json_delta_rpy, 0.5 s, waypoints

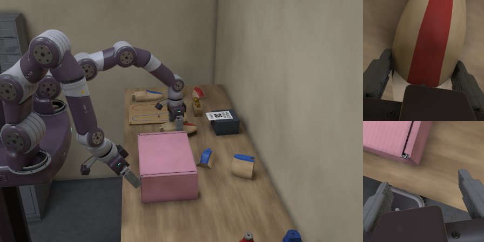R 370 -191 159, 46 24 -85, 47 -88 0, 94. L 576 328 41, 0 0 -100, 25 -97 0, 83. Base. Camera 421 -1293 949, 10 88 -47, 99 -11 0

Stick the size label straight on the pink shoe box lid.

{"right": {"position": {"x": -0.1, "y": 0.0, "z": 0.0}, "rotation": {"roll": 0.1, "pitch": 0.0, "yaw": 0.0}}, "left": {"position": {"x": 1.9, "y": -25.6, "z": -0.2}, "rotation": {"roll": 0.2, "pitch": 0.0, "yaw": 18.1}, "grip": 0.74}}
